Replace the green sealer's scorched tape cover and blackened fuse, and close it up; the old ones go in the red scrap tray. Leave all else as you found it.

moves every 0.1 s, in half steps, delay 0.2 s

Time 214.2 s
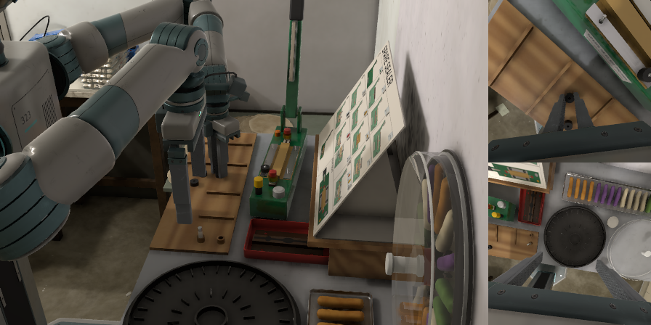C532 R472647457500600500489500401128e428598387 L476713576500600500567500426020e459623656

L503402497500452498500e488446501
L522396488500450500500e497440488
L551408475500450500500e514444467
L581438461500450502500e534462448
L601466452500450500500e548476430
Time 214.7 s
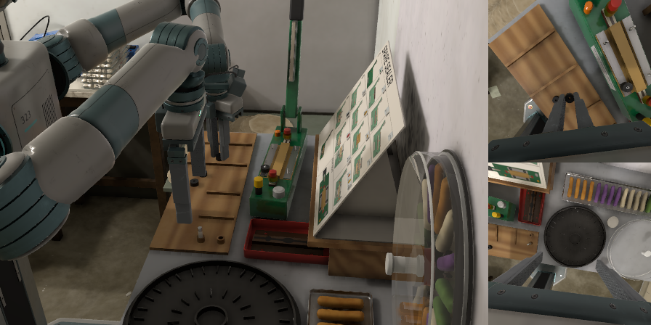C532 R472647457500600500489500401128e428598387 L480696575500600500587500450020e458613656

L612484445500448500500
L616494444500448498500
L616498444499450496500
L616500444499450496500
L606506448499450496500
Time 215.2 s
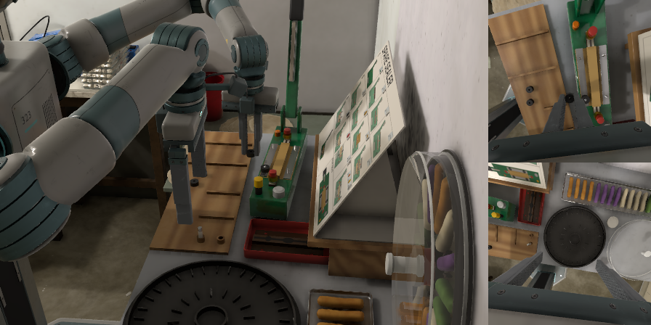C532 R473647457500600500489500401128e428598387 L503692564499600500599501485020e468610640

L590514456500450498500e540510424
L565516471500434498500e528504441
L535512485501404498500
L513504495501378498500
L500500500501362498500
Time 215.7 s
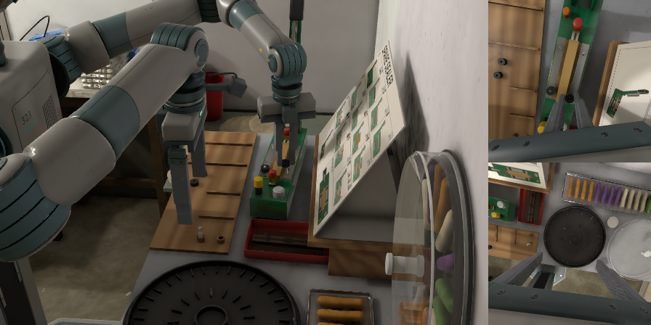C532 R473647457500600500489500401128e428598387 L520694556499600500596501530020e475611627

L498500500500382498500
L498500500500424498500
hold
L499498502
hold
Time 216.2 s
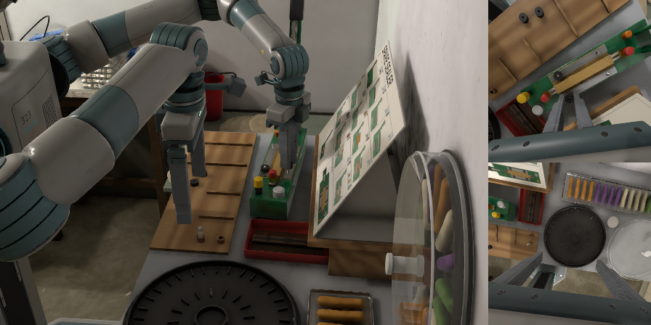C532 R472647457500600500489500401128e428598387 L520694556500600500553500585020e475609626

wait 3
L496500501
L496502501
L496508501
L498514500
L498520500e505510495
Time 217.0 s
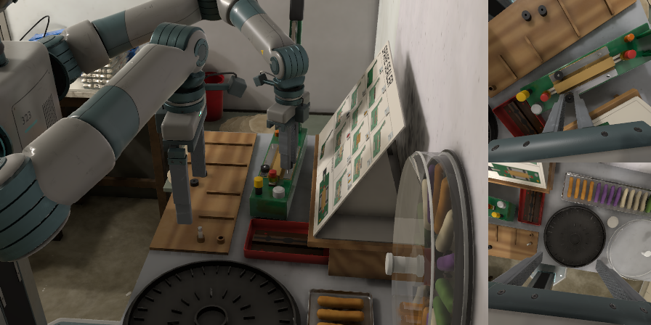C532 R472647457500600500489500401128e428598387 L520695556500600500553500585020e475609626

L498520500e505510495
L498514500e503504495
hold
hold
hold
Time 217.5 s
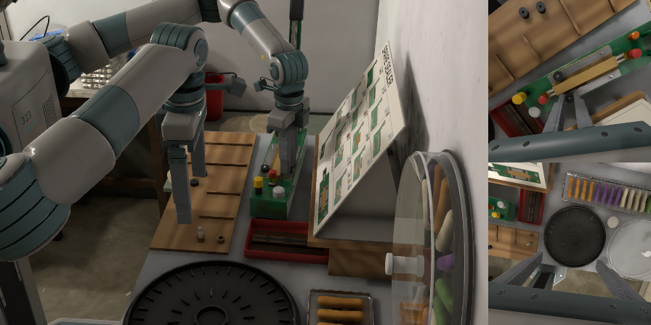C532 R472647457500600500489500401128e428598387 L520698556500600500553500585020e476610626

L498500500500542500500
L498500500500586500500
L498500500500620500500
L498500500500630500500
L498500500500634500500e504516499
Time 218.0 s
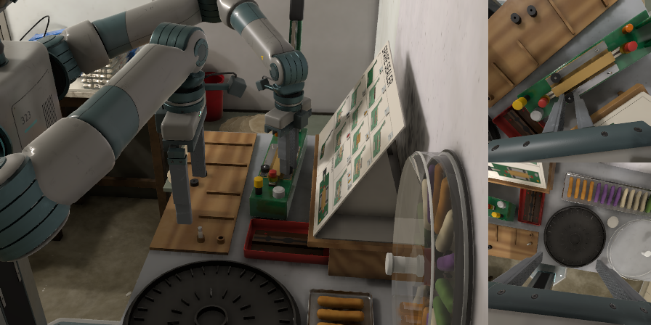C532 R472647457500600500489500401128e428598387 L520698556500600500573500568020e476612626

L498500500500634500500
L498500500500636500500
L498500500500634500500
L498500500500634500500
L498500500500634500500e505518497
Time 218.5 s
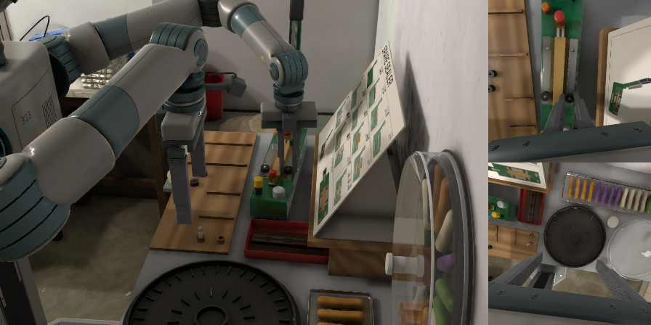C532 R472647457500600500489500401128e428598387 L520698556500600500598500479020e476615628

L498500500500636500500
L498500500500636500500
L498500500500634500500e503512497
L498500500500634500500
L498500500500634500500
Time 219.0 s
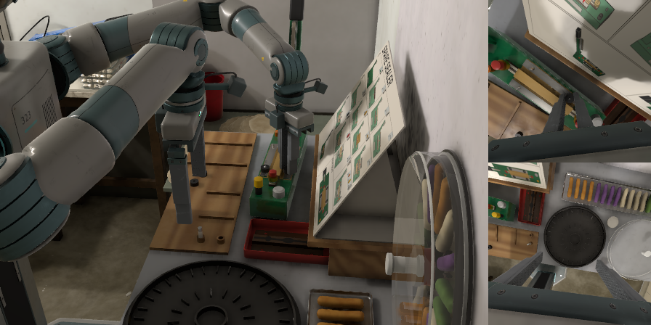C532 R472647457500600500489500401128e428598387 L520698556500600500539500408020e476618628

L498500500500634500500
L498500500500634500500
L498500500500626500500e503512497
L498500500500592500500
hold
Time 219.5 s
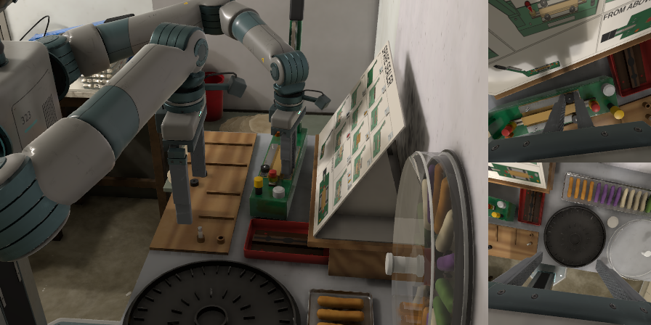C532 R472647457500600500489500401128e428598387 L520698556500600500447500415020e477621629

hold
hold
hold
hold
L498500500501500498510
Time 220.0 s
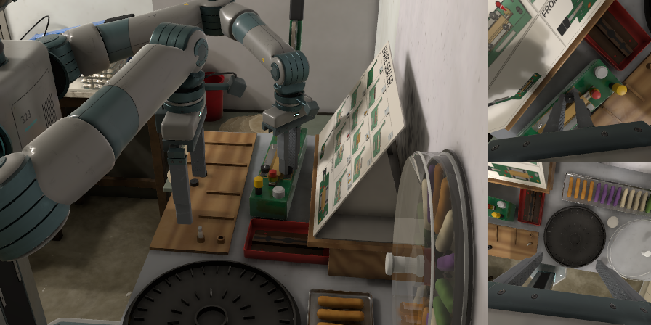C532 R472647457500600500489500401128e428598387 L520698556500600500424499436020e477621629

hold
hold
hold
L498498500500474500500
L498496500500432500500
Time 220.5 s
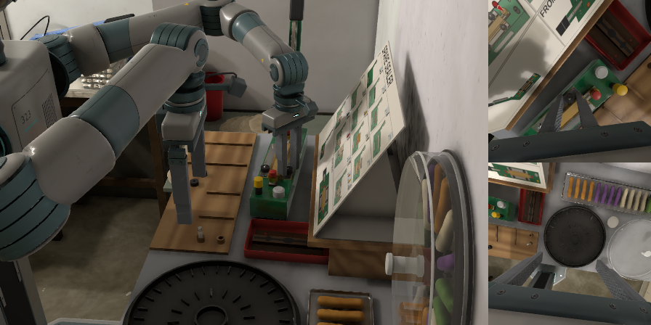C532 R472647457500600500489500401128e428598387 L520699556500600500423500436030e477621628

L498496500500390500500e500490494
L498496500500368500500
L498496500500358500500
L498496500498356499500
L498498500500356498500e500486494
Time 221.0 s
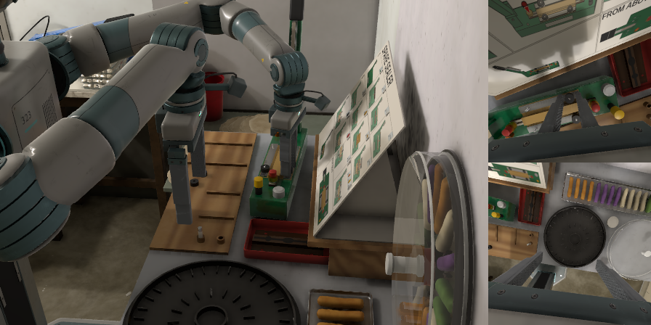C532 R472647457500600500489500401128e428598387 L520698556500600501483500401030e477619628

L497498503500356498500
L496498501500356500500
L498498500498356500500
L498498500498356500500e500488494
L498498500500356498500
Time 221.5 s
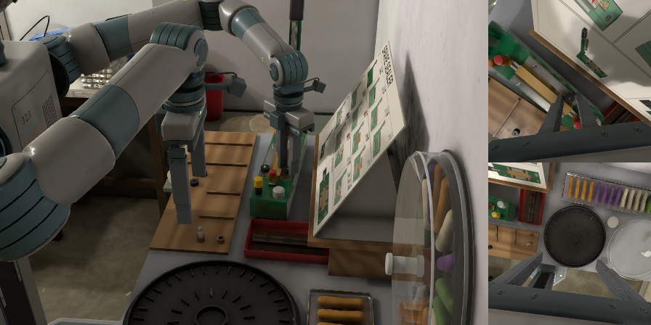C532 R472647457500600500489500401128e428598387 L520698556500600500576500435030e476617627

L498498500500356498500
L498498500500356500500
L498498500500356500500e500486492
L498498500500356500500
L498498500500356500500
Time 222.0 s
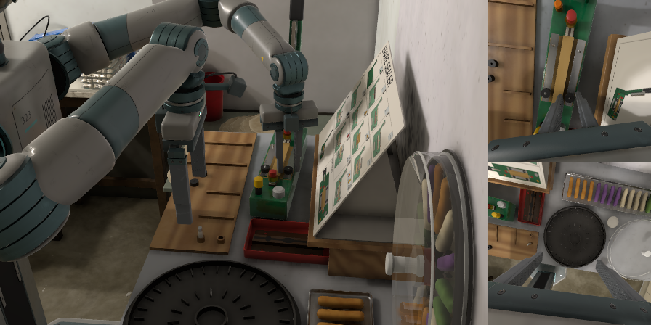C532 R472647457500600500489500401128e428598387 L520698556500600500595500532030e476613627

L498498500500356498500e499482490
L498498500500356498500
L496498501500356498500
L498498500500356500500
L498498500500356500500e500478485
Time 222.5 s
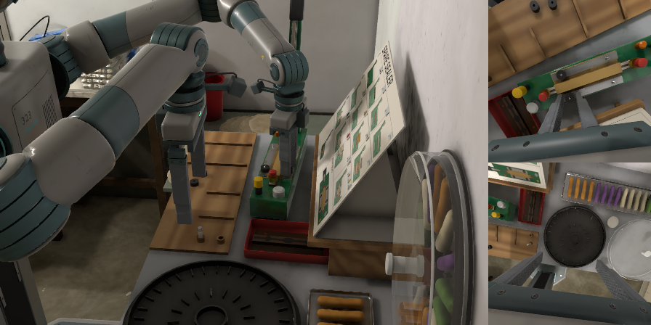C532 R472647457500600500489500401128e428598387 L520698556500600500521500598030e476609625

L499498502500356500500
L498498500500356500500
L498498500500356500500
L498498500500356500500e499476482
L499498502500356498500
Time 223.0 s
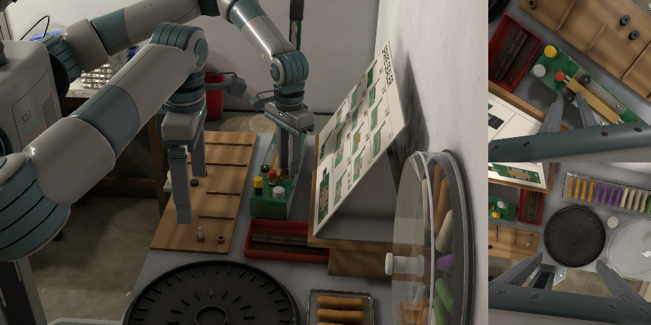C532 R472647457500600500489500401128e428598387 L520698556500600500427500568030e475605623

L499498502500356498500
L496498501500382500500
L498498500500426500500
hold
hold
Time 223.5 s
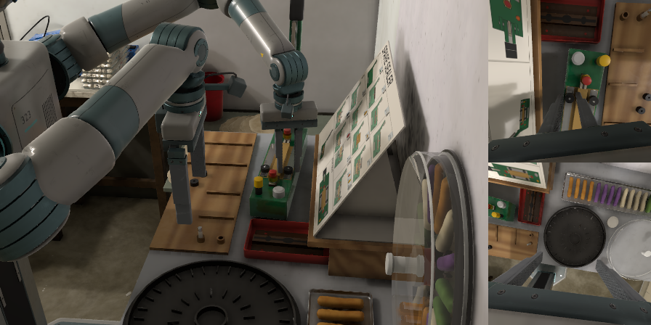C532 R472647457500600500489500401128e428598387 L520698556500600500401500485030e474599621

L498498500500498500500
hold
L496498501500500500484
hold
hold
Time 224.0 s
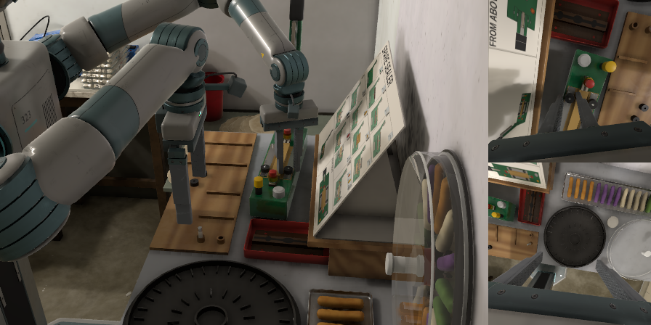C532 R472647457500600500489500401128e428598387 L520698556500600500402500481022e474599621

hold
L496498501500508500500
L497498503500544500490
L497498503500588500500
L499498502500622500500
L499498502500638500500e506526507
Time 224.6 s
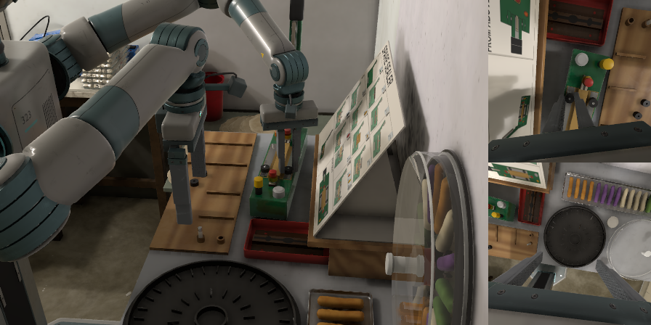C532 R472647457500600500489500401128e428598387 L520698556500600500400500501021e474600622

L499498502500642500500
L499498502500642500500
L499498502500642500500
L499498502502642500500
L498498500502642500500
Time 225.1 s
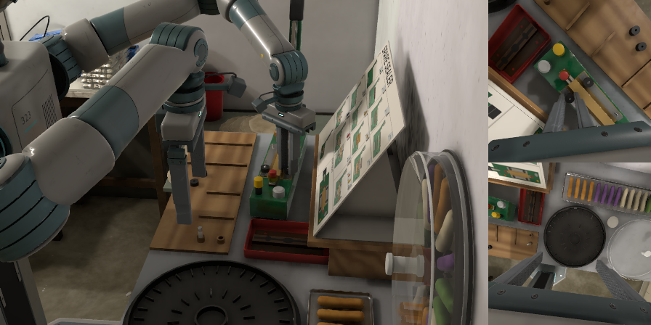C532 R472647457500600500489500401128e428598387 L520698556500600499447501585021e475606624

L498498500502644500500e506522500
L498498500502644500500
L498498500502644500500
L498498500502642500500
L498498500502642500500e505518497
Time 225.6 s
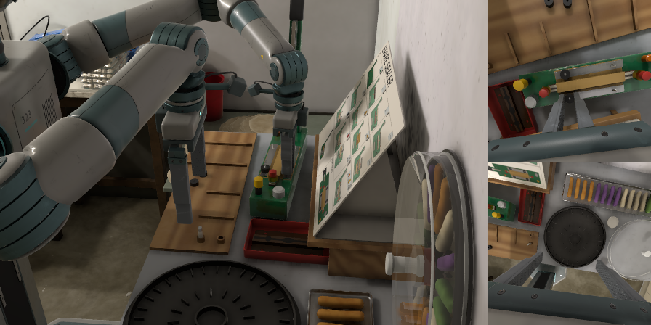C532 R472647457500600500489500401128e428598387 L520698556500600499545501589021e475611626

L498498500502642500500
L498498500502644500500
L498498500502644500500
L498498499500644500500e504516499
L498498499500642500500
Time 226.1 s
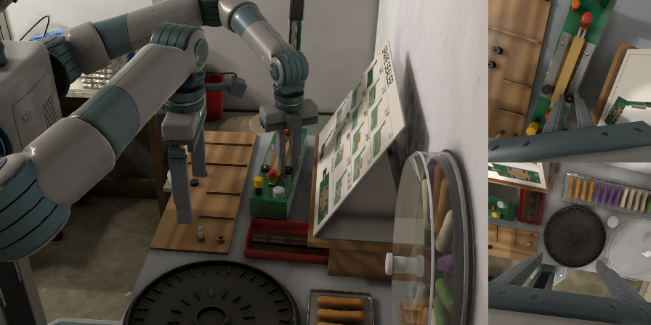C532 R472647457500600500489500401128e428598387 L520698556500600500600500508021e476614627

L498496499500642500500
L498496499500642500500
L498496499500642500500
L496496499500642500500e502512500
L496496499500642500500
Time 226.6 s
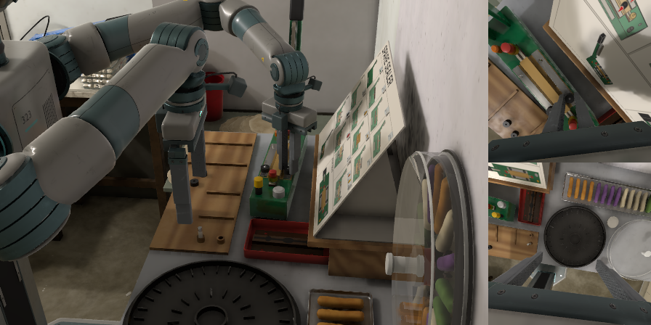C532 R472647457500600500489500401128e428598387 L520698556500600500559500420021e476618628

L496496501500644500500
L496496501500644502500
L496496501500644502500e503514497
L496496501500634502500
L496496501500596500500
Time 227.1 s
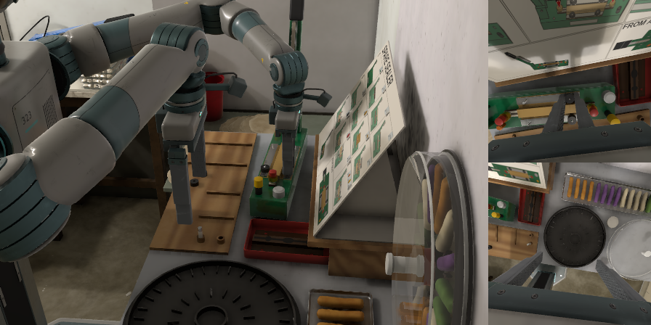C532 R472647457500600500489500401128e428598387 L520698556500600500462500408021e476620629

L496496501500554500500
hold
hold
hold
hold
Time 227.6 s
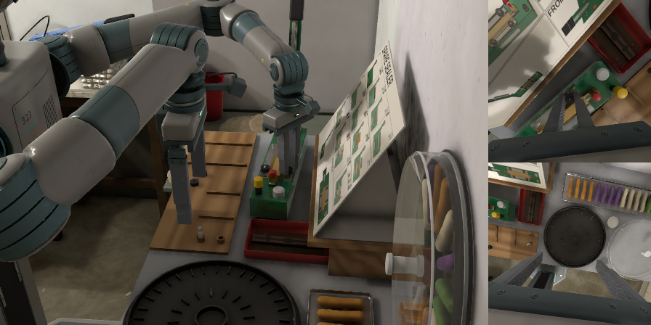C532 R472647457500600500489500401128e428598387 L520698556500600500427500432021e477621629

L496496501500498500510
L496496501500498500509
hold
hold
L500500500500476500500
L498500500500432500500e502496493
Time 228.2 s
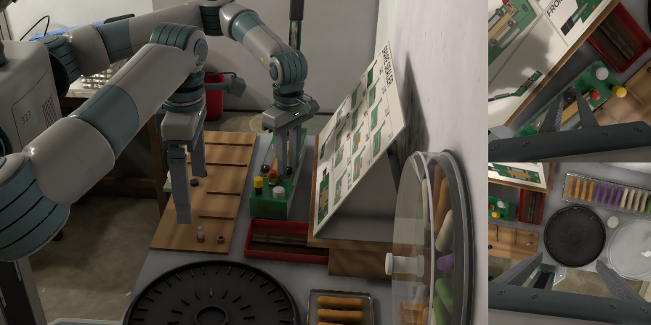C532 R472647457500600500489500401128e428598387 L520698556500600500427500432030e476621629

L498498500500392500500
L498498500500368500500
L498498500500360500500e500488494
L499498502500358500500
L499498502500358500500
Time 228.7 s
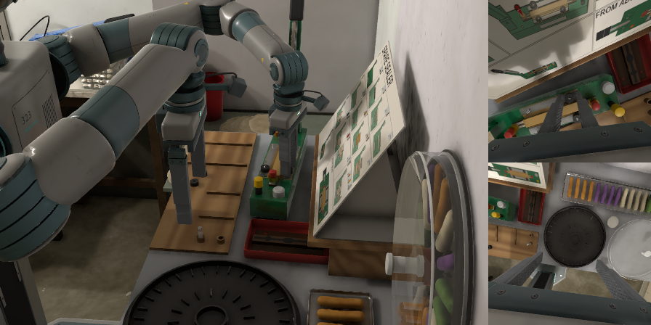C532 R472647457500600500489500401128e428598387 L520698556500600500477500403030e477620628

L498498500500358498500e500488494
L496498501500358498500
L496498501500358498500
L498496500498358500500e500486494
L498498500498356500500
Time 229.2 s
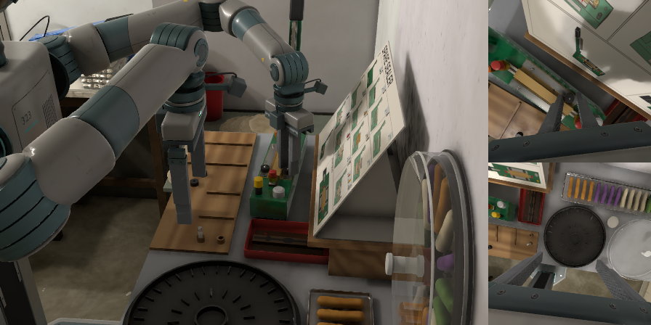C532 R472647457500600500489500401128e428598387 L520698556500600500571500430030e476617628

L498498500500356500500
L498498500500356500500
L498498500500358498500e500486492
L498498500500358498500
L498498500500358498500
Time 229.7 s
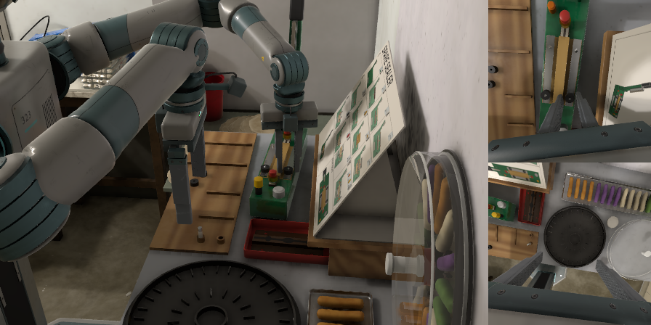C532 R472647457500600500489500401128e428598387 L520698556500600500597500525030e476614627

L498498500500358500500e499480490
L498498500500358500500
L498498500500358500500
L498498500500358500500
L498496500500358498500
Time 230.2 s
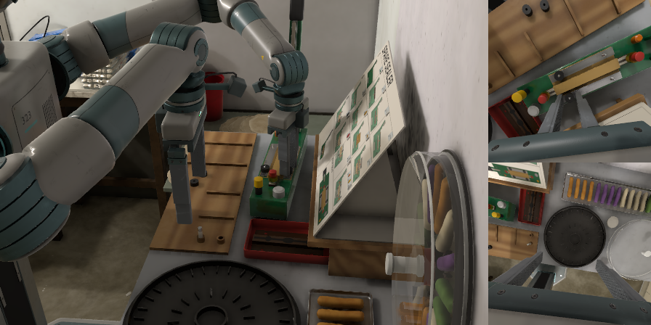C532 R472647457500600500489500401128e428598387 L520698556500600500530500595030e476609625

L499498502500356500500e499480488
L496498501500356500500
L498498500500356500500
L498498500500358500500
L498498500500358500500e499476482
